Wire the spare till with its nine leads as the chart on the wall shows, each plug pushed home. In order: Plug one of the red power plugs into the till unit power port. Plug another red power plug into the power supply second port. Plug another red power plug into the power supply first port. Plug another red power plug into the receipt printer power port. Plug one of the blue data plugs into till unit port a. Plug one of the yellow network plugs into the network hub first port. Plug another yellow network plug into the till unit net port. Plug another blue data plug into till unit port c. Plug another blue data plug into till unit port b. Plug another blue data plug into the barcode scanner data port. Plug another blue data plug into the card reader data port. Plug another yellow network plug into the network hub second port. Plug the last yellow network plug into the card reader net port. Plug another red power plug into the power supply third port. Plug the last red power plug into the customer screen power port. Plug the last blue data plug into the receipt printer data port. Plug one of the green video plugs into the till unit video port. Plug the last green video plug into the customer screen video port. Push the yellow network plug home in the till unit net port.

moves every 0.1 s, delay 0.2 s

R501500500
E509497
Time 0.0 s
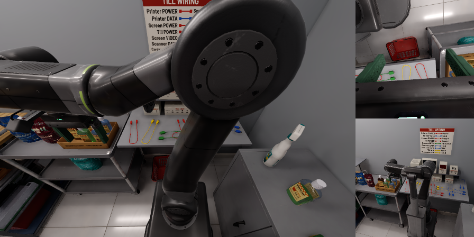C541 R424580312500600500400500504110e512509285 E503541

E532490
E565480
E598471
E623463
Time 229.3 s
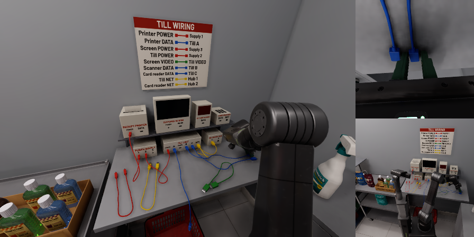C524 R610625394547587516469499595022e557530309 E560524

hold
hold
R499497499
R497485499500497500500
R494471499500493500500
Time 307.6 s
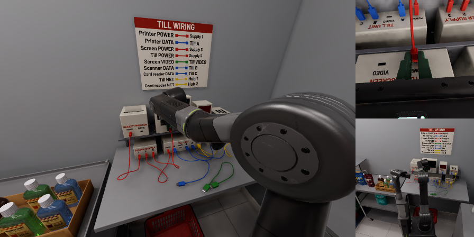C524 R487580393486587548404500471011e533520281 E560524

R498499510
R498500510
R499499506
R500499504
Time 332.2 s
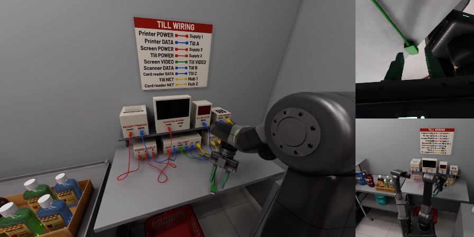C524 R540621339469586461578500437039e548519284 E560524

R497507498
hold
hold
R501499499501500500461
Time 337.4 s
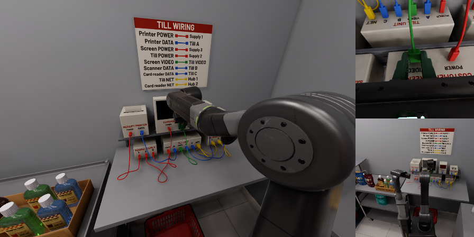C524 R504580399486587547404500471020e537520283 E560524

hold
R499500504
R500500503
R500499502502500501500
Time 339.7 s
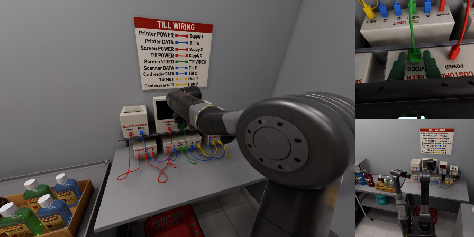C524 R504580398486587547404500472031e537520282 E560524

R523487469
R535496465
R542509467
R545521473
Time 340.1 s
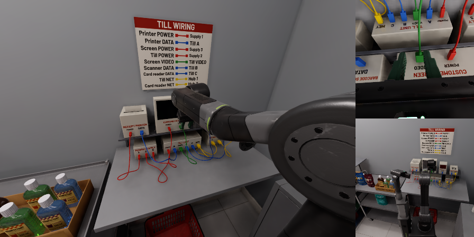C524 R513575387486586549404500472031e544516269 E560524

R546528477499500499500
R545530479
R542531485
R534532495
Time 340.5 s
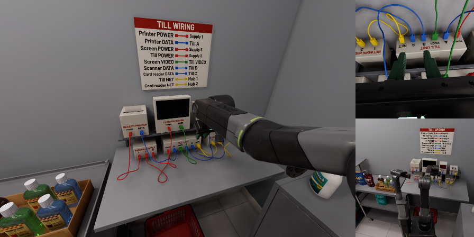C524 R533587376486586548404500472031e549516258 E560524

R513532518
R494531538
R488530546
R488526542
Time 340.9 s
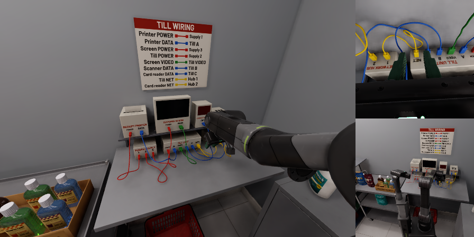C524 R540599381486586548404500472031e548516263 E560524

R490520533
R493514523
R497506511
R499501503
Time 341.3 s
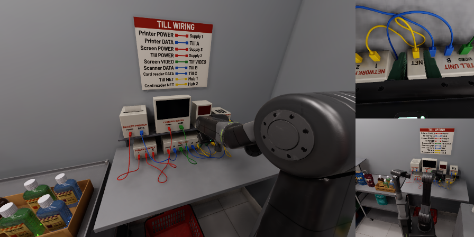C524 R535611398486587548404500472031e544520286 E560524

hold
hold
hold
hold
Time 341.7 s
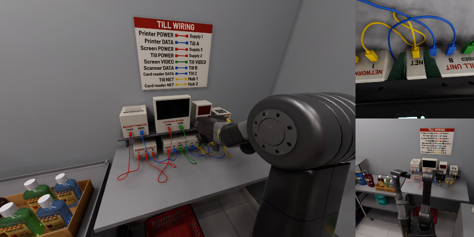C524 R535611399486587548404500472031e544520287 E560524

R500499499
hold
R500499499
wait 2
R499504504
R497509509
R496514513
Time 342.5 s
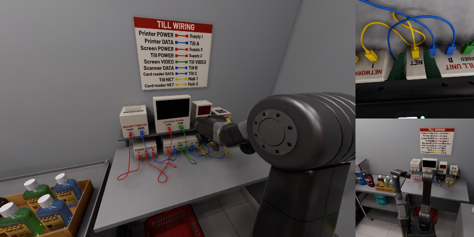C524 R535612400486587548404500472031e543521288 E560524

R496514515
R497512513500500501500
R498509509
hold
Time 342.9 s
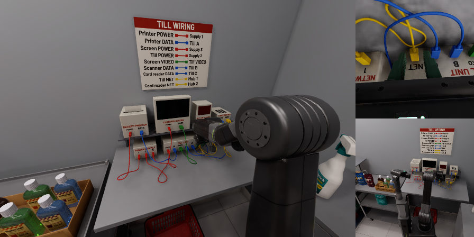C524 R533617406486587548404500472031e542523294 E560524

R500500500
hold
hold
R500500500500500500469
hold
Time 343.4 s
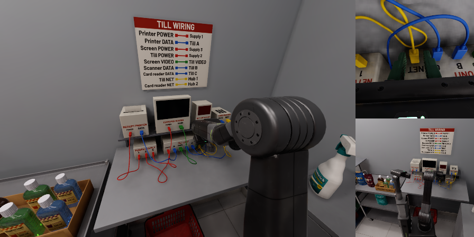C524 R532619407486587548404500472031e541524297 E560524

hold
hold
hold
hold
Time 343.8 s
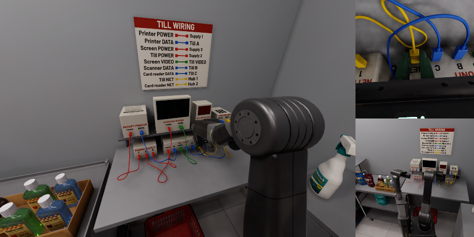C524 R532619407486587548404500472015e541524298 E560524

hold
R500499500
R500499502
R499499504
R498499506
hold
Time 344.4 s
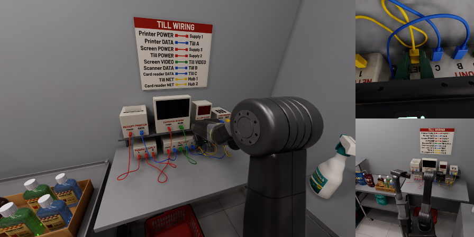C524 R532619408486587547404500472015e541525298 E560524

hold
R500499502
R500499500
R500499499
hold
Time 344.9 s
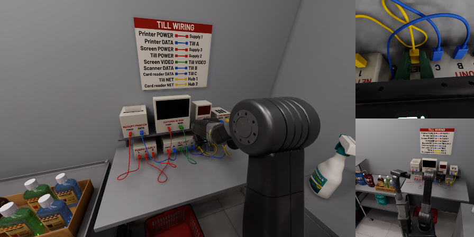C524 R532619408486587547404500472015e541525298 E560524

hold
R500499499500500500511
hold
hold
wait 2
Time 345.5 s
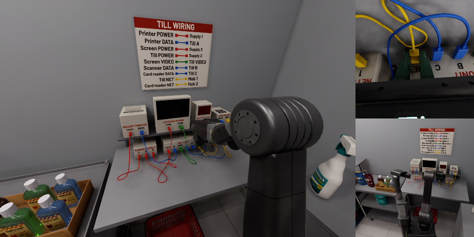C524 R532619408486587547404500472021e541524298 E560524

hold
R502494495
R505486486
R508477475
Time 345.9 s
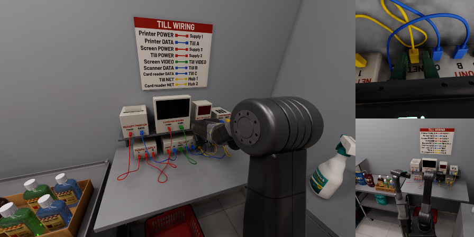C524 R532619407486587547404500472026e541524298 E560524

R509471466
R511469461
R512469458
R513470457500500500500
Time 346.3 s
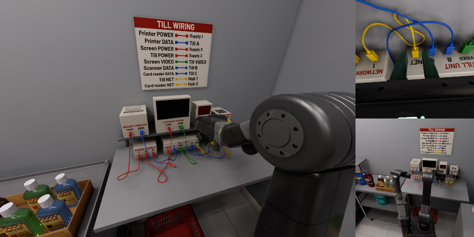C524 R536607394486587548404500472026e545519281 E560524

R514469457
R521471462
R534476469
R542482476
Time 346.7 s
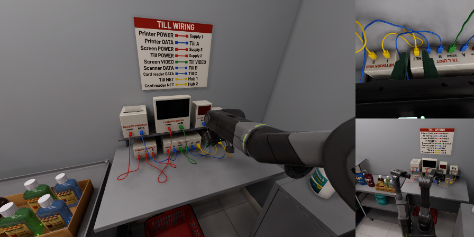C524 R542595378486586548404500472026e548516264 E560524

R543486481
R538488485
R529491489
R518494493
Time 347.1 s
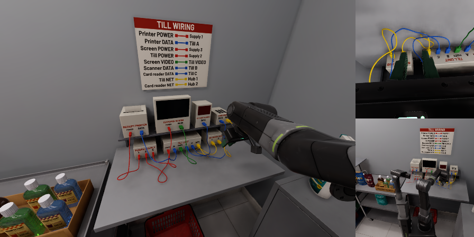C524 R561587367485586548404500472026e549516250 E560524

R508498497
hold
hold
hold
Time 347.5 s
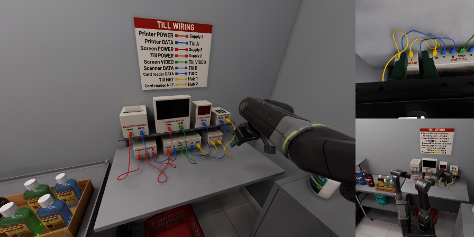C524 R566585365486587548404500472026e549516250 E560524

R500499499
hold
hold
hold
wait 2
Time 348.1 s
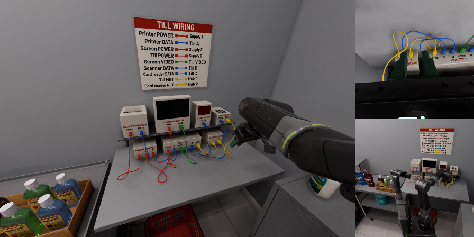C524 R566585365486587548404500472026e549516250 E560524

hold
hold
hold
hold
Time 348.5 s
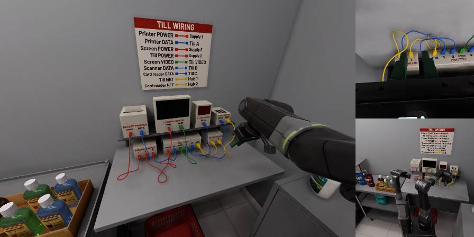C524 R566585365486587548404500472026e549516250 E560524

hold
hold
hold
hold
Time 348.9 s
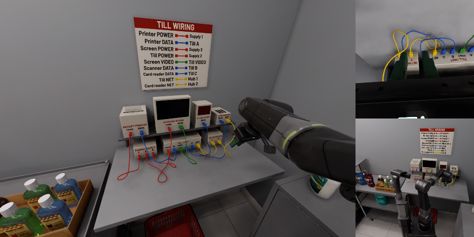C524 R566585365486587548404500472026e549516250 E560524

done
